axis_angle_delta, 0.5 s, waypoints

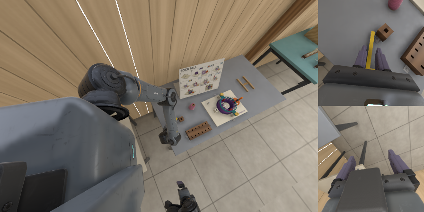R 253 -197 220, 0 0 -100, 0 -100 0, 94. L 323 224 42, 50 51 -70, 77 -64 9, 26. Base. Head 80 68. Camera 170 56 954, 6 37 -93, 98 -17 0

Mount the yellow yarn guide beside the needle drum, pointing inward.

right position: 0.0 0.0 0.0
left position: 1.5 1.5 -1.7; rotation: -0.05 0.07 -1.00 0.5; gripper: 2.7
base: 0.0 0.0 0.0
head: -0.1 0.0
